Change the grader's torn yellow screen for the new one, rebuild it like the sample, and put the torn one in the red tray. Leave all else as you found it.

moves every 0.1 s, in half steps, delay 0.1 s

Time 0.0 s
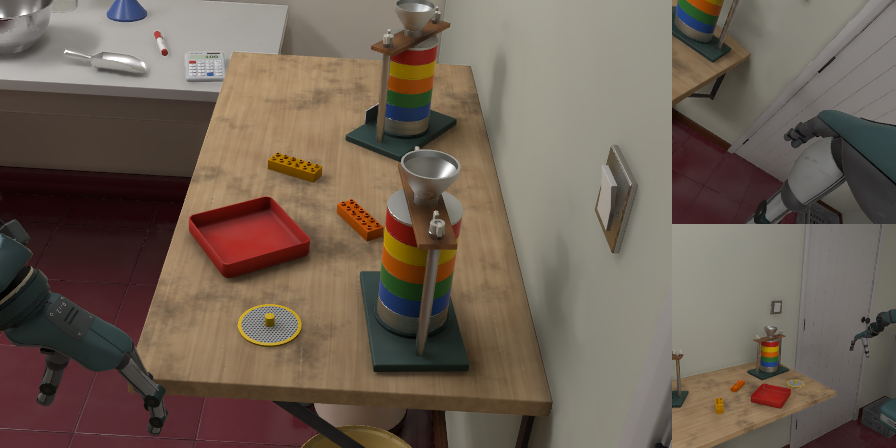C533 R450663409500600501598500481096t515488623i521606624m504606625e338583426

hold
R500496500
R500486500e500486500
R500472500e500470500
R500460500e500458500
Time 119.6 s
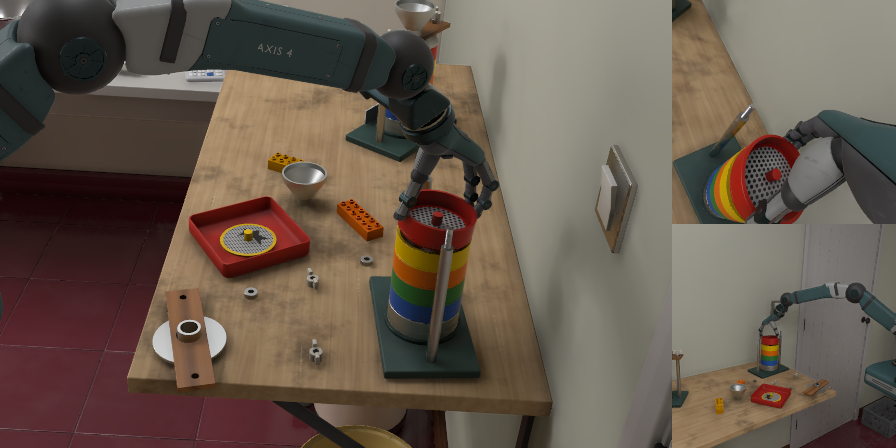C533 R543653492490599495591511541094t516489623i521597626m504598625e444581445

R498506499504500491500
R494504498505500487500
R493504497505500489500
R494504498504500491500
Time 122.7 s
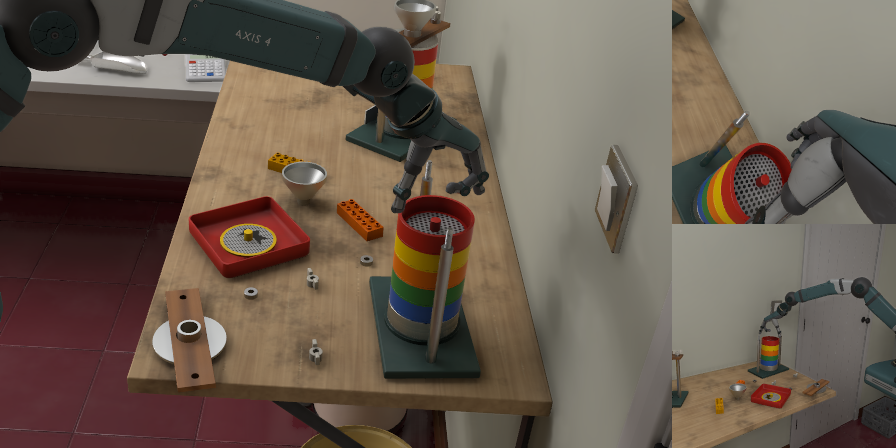C533 R543648492500600499591500541076t516487622i517607623m505550592e439574442

Rm500498494
hold
hold
hold
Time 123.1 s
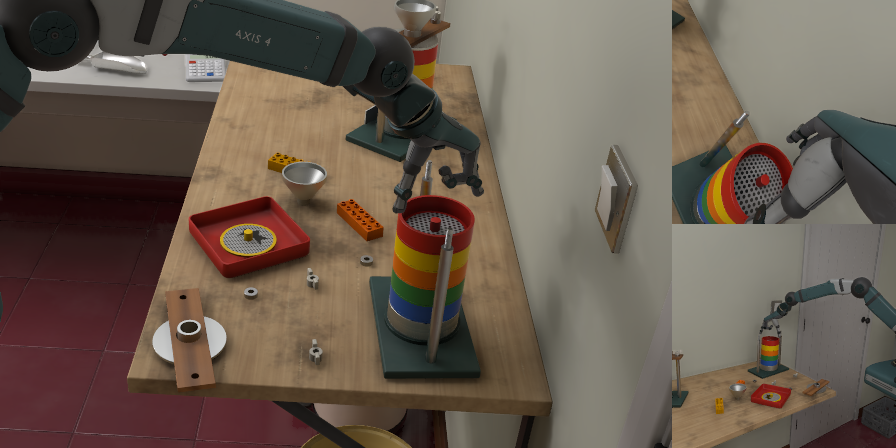C533 R543648492500600499591500541071t516488623i516606624m506543574e439574442

hold
R496500498t500501501i500499500
R482496497t500516501i500489502
R461488495500498500500t499518498i499487501
R434484492500496500500t500514497i500490500
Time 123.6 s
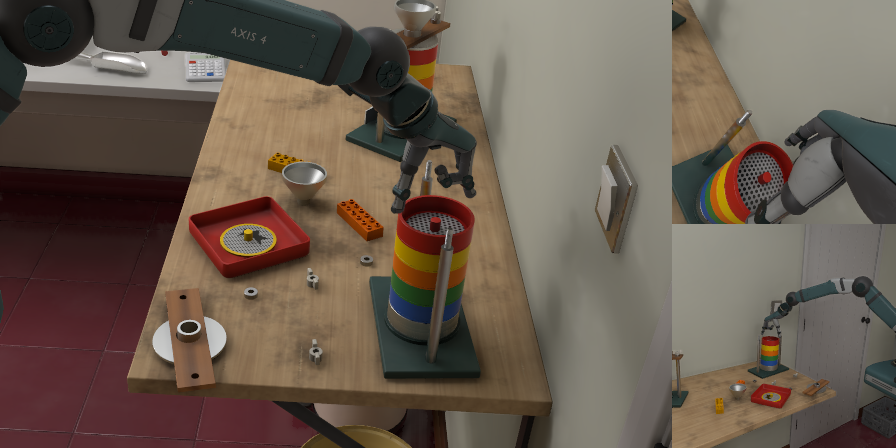C533 R540648491500600499591500541058t515497624i516596627m506543574e438573442

R413484490500496500500t500509492i500495498
R399492487500496500500t501510485i500493489
R396504485499494502500t501510486i500489482
R398520484499494502500t500504492i501490484
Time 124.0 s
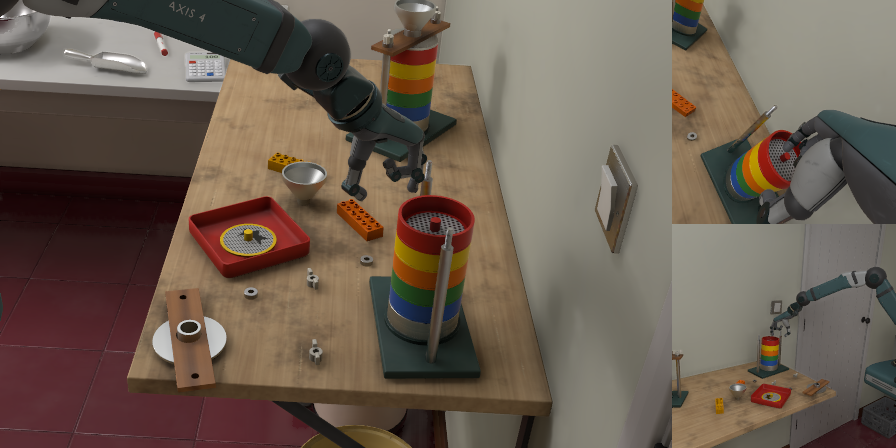C533 R522646489501600500590499544035t516513613i515584620m506543574e425562438

R400534485499494502500t500503497i500498493
R405546485t499499500i499501500
R409554484499496502500t500503499i500499500m500500499
R415560485499494502500t500501499i501497498m500501500
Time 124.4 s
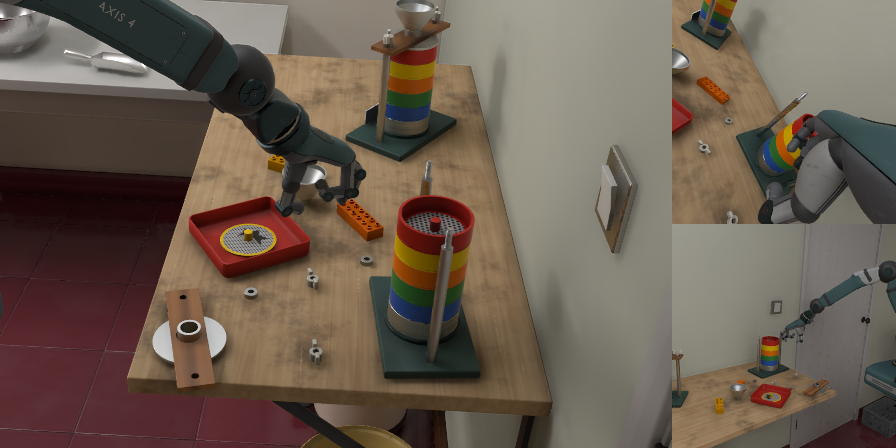C533 R502653486501600500588499548030t516516607i516579609m506543574e413554434

R417564486499494502500t500505499i500497499m500500499
R415566485500494500500t501508498i501494498m500500497
R416566483500494500500t500499500i500499500m500500501
R418566484499494502500i500501500
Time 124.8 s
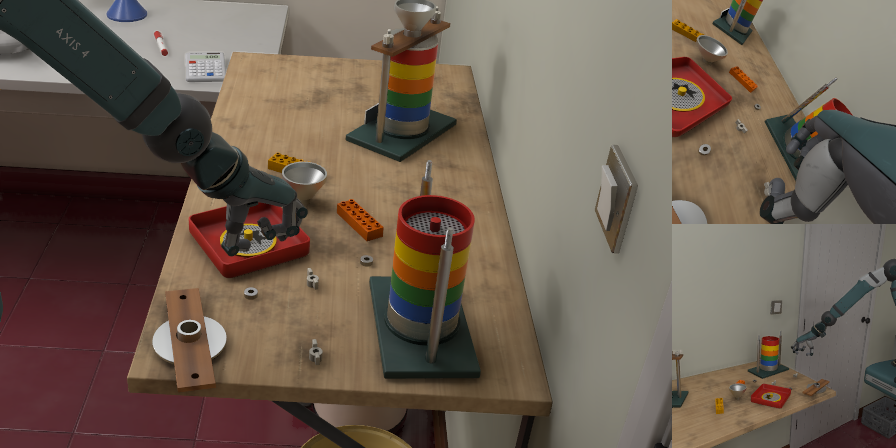C533 R484667482501600500586499552021t516522606i517573607m506543572e408552433

R420566484499494502500m500500502
R421564487500494500500t500498500
R427560487500494500500
R449550492499496502500
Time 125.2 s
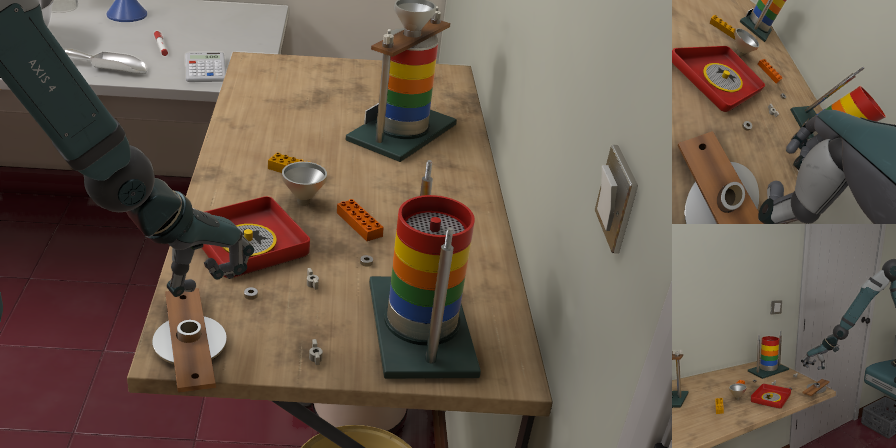C533 R468680479501600500583499556027t516518606i516576608m506543574e407552434

R472540495499498502500
R489522500
hold
hold
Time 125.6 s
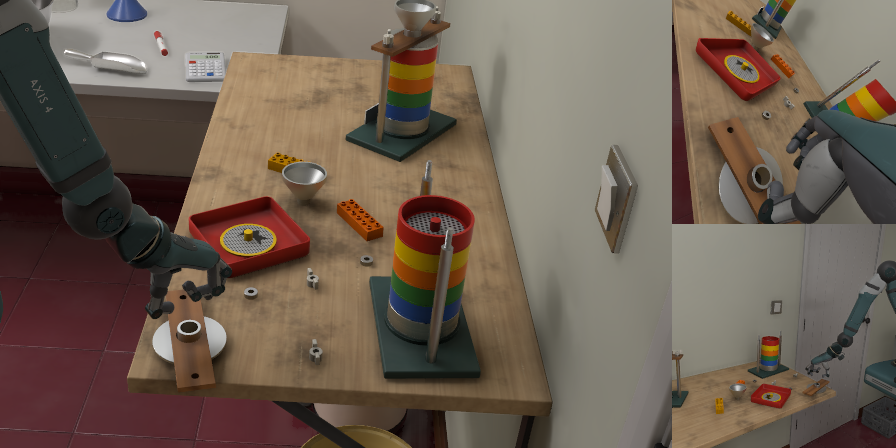C533 R462687478500600500582500557027t516518606i516576608m506543574e411554438

hold
R500518500
R500536500
R500548500
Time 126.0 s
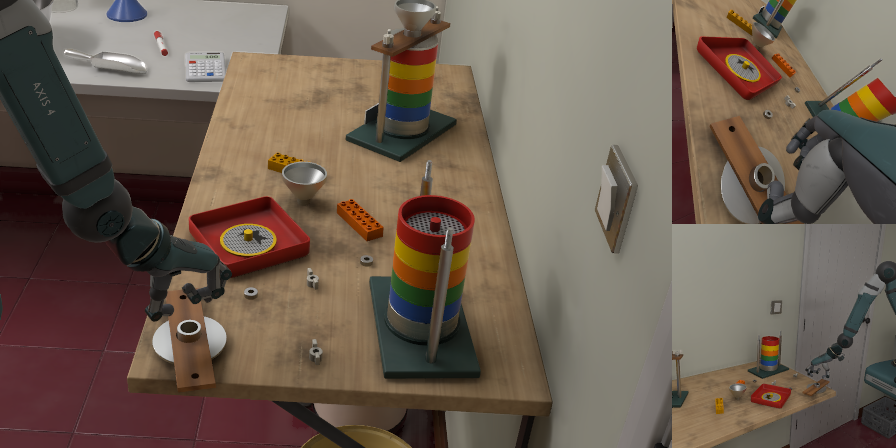C533 R462690478500600500582500557027t516518606i516576608m506543574e412555438

R500548500
R500540500
R500528500
R500514500
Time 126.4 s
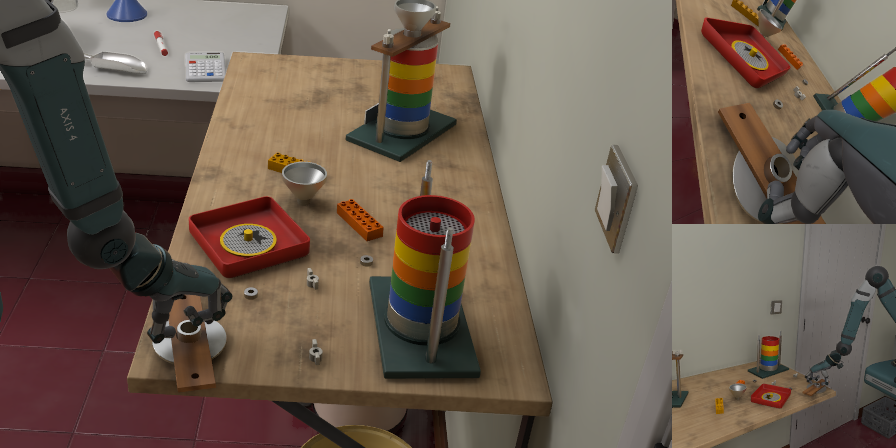C533 R462699478499600500582500557027t516518606i516576608m506543574e420561444

hold
hold
Rt500505500i500495500
hold
Ri501495500
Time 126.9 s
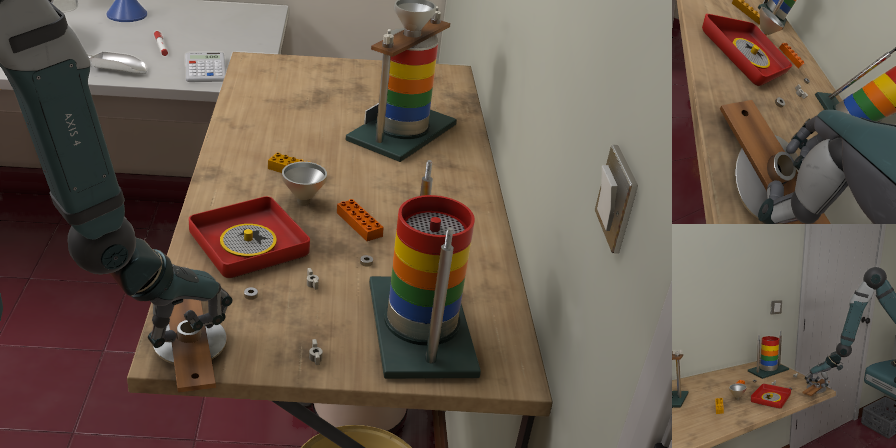C533 R462700478500600500582500557026t516518606i516575608m506543574e422562445

Ri501495500
Rt501501500i501495500
Ri500495500
Rt501504500i499500500
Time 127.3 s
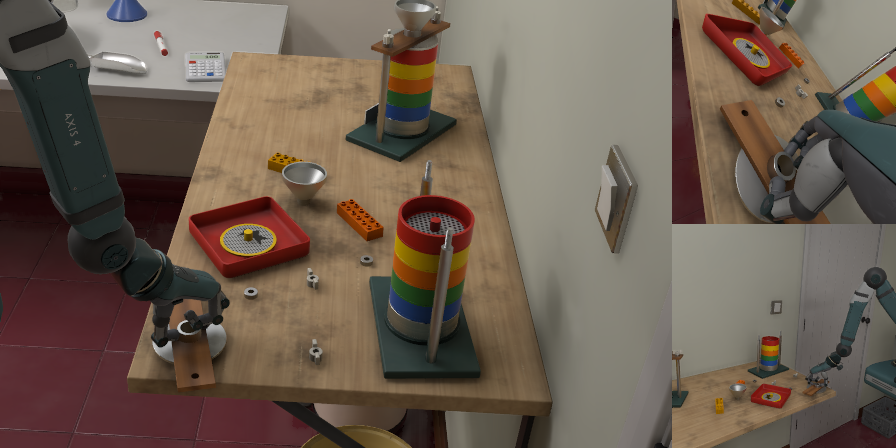C533 R462700478500600500582500557018t517523606i517568608m506543574e422562445

Rt500501499i500499499
Rt500503499i501497498m500500498
Rt500504498i501493497m500500497
Rt500505499m500500497
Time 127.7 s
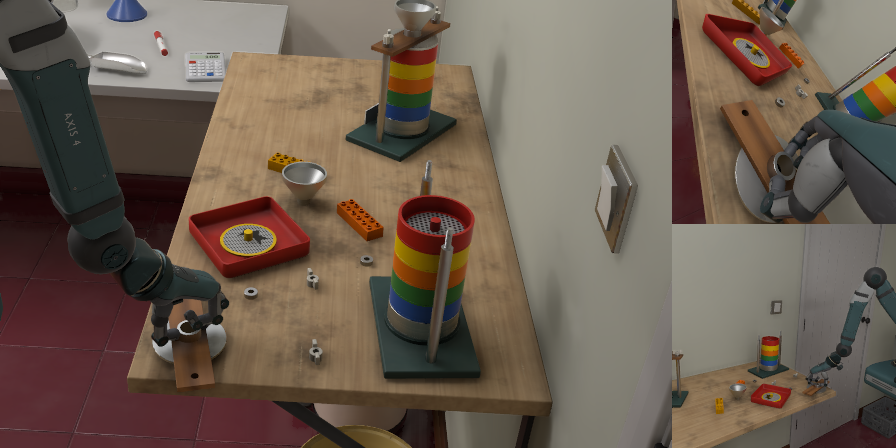C533 R462700478500600500582500557017t517524606i517567607m506543574e422562445

Rt500506499i501493498m500500497
Rm500500497
Rt500505498m500500497
Rm500500497
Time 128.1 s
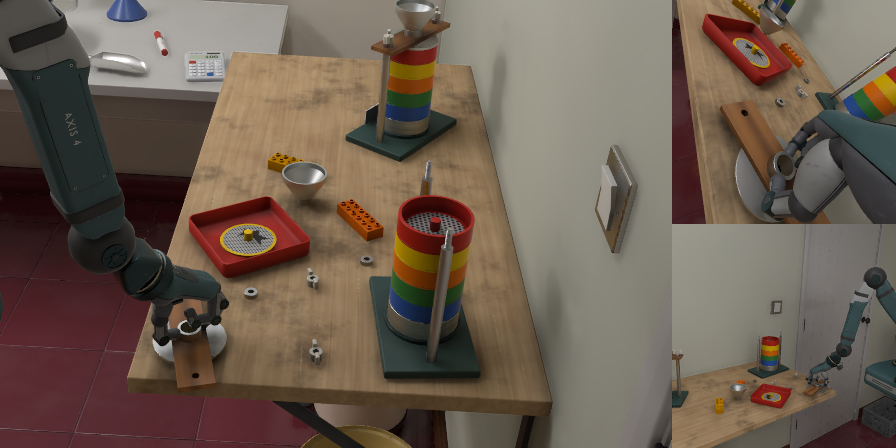C533 R462700478500600500582500557015t517525607i517567608m506543570e422562445

R500498500
R500488500m500500497
R502472501
R514448502i501492497m501500497
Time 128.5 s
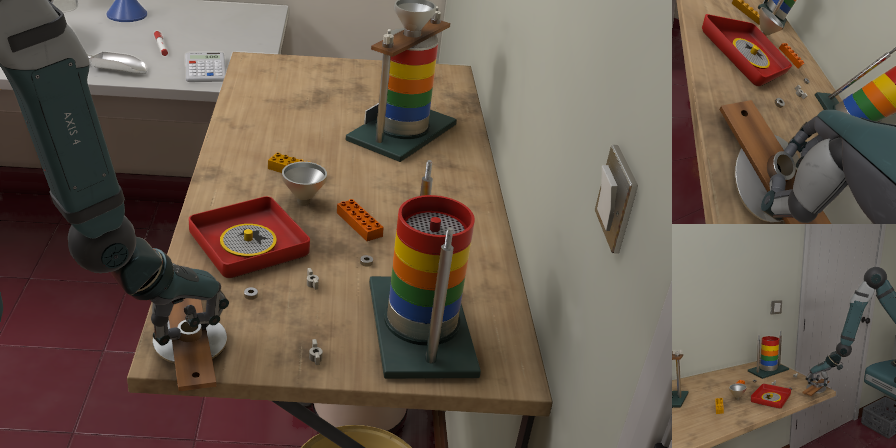C533 R462699478500600500582500557015t517525607i517567608m506543566e421561445

R531430504500502500500
R555422509500506500500
R571424512500506500500m500501499
R579424513500506500500
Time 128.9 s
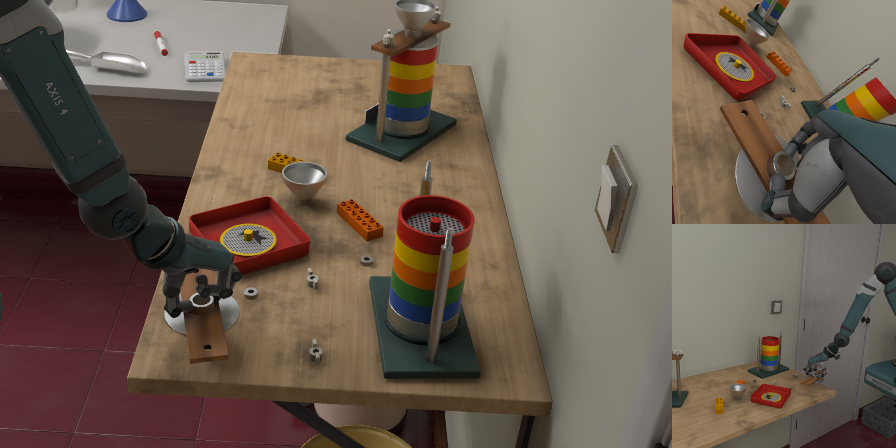C533 R469686479500600500583500555015t517525607i517567608m507543564e413555438

R579426513500508500500
R580426511501508498500
R582426512501506498500
R583428513498506499500
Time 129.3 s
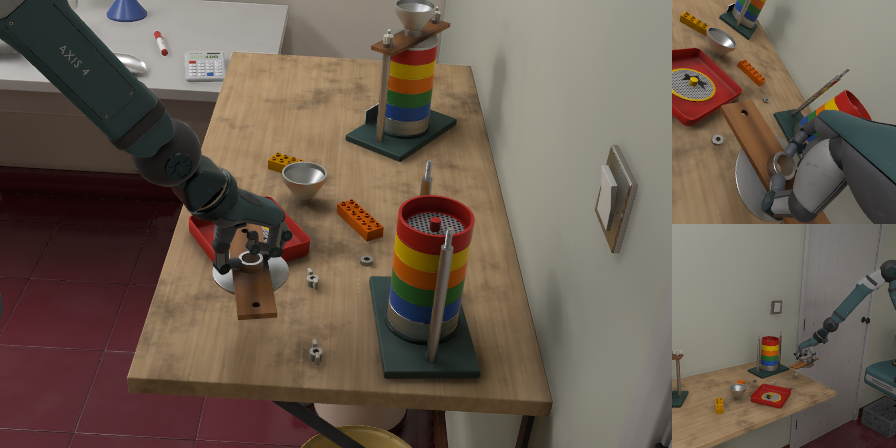C533 R485671482500600500586500551015t517525607i517567608m507544563e410553434

R583430513500506500500
R585432513501506498500
R587432514501504498500
R590438513500504500500
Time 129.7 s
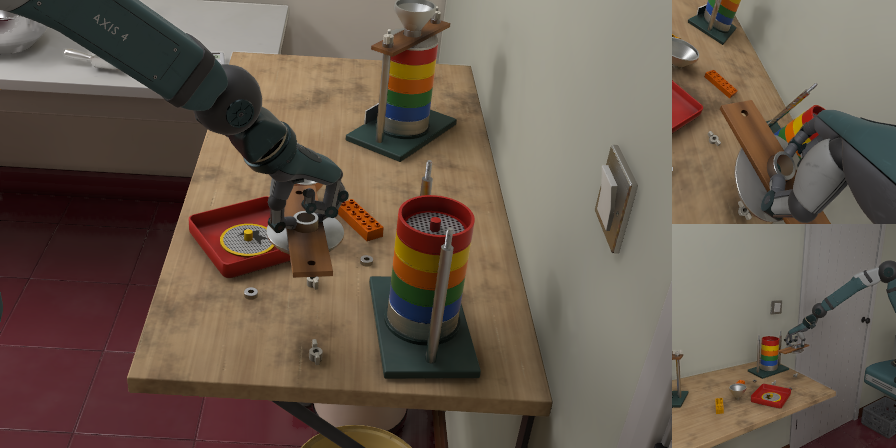C533 R502656485500600500588500547015t517525607i517567608m507544563e413555434

R594444513500506500500
R599454512501506498500
R601462513501504498500
R600474515501504498500
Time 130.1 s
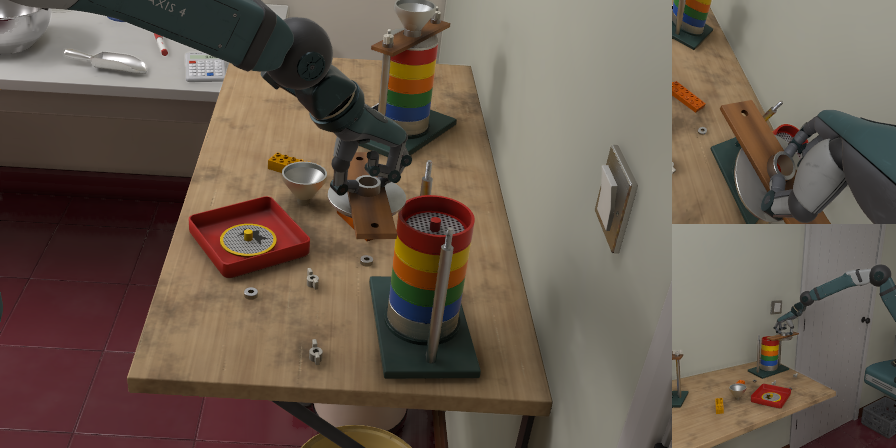C533 R522644488500600499590501544015t517525607i517567608m507544563e423560437

R593486515501504498500
R569502511
R543512505
R519510501
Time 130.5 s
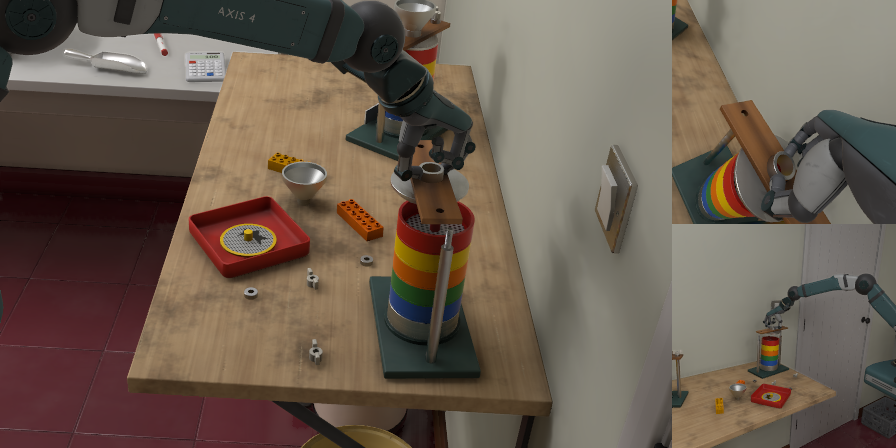C533 R540641491500600499591501541015t517525607i517567608m507544563e436571441

hold
hold
hold
R500504500
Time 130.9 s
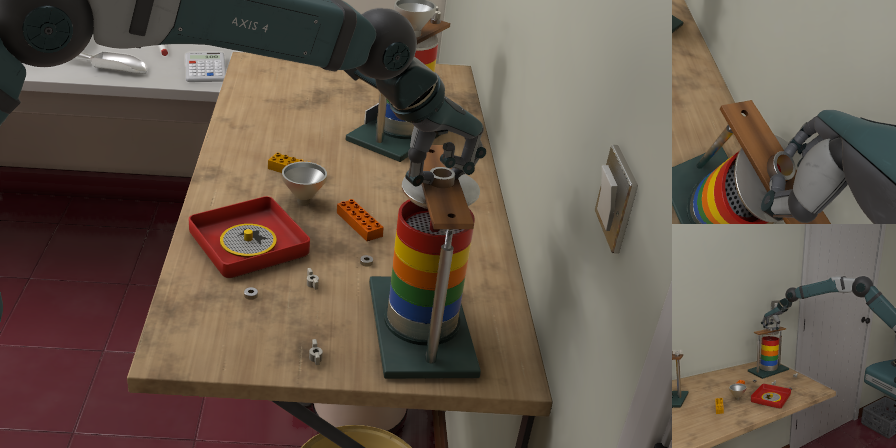C533 R543643491501600499591500541015t517525607i517567608m507544563e438573442

R500510500
R500514500
R500514500
R500516500
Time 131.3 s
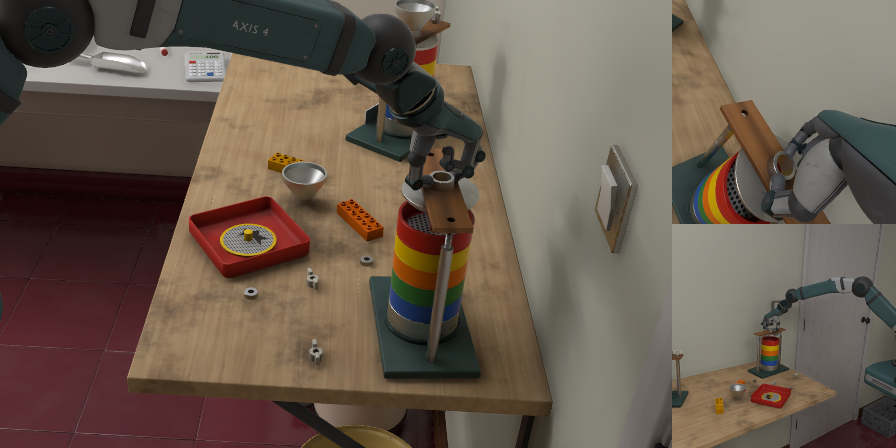C533 R543645491501600499591500541015t517525607i517567608m507544563e438573442

R498514499
R498508499
hold
hold
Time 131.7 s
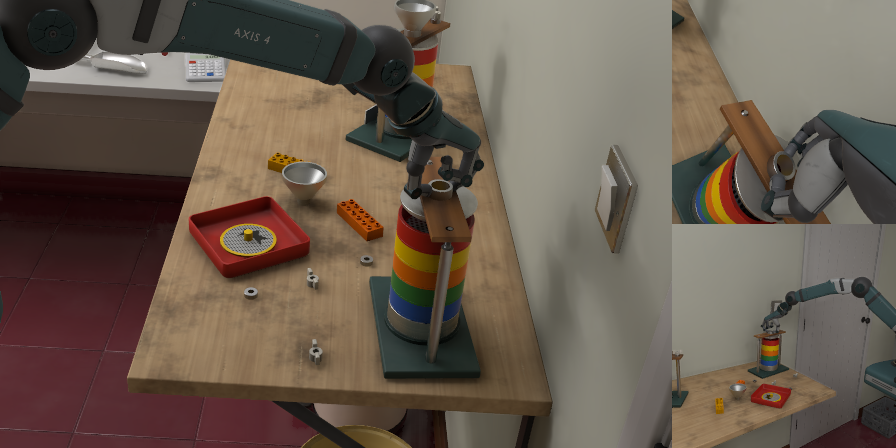C533 R543648491501600499591500541015t517525607i517567608m507544563e439574442

R502508496502502501500
R500518496502504501500
R498518495502504501500
R495512496
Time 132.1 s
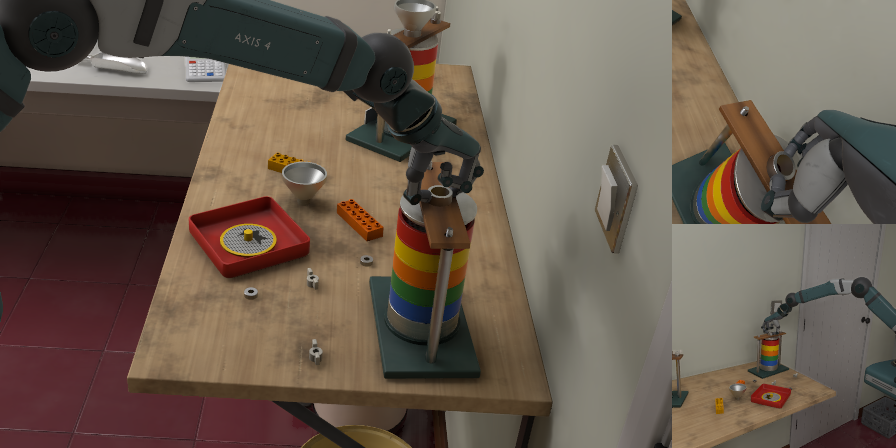C533 R543650491500600500592500540015t517525607i517567608m507544563e439574442

R497506501500500500500
R500504504
R505502504
R507500499
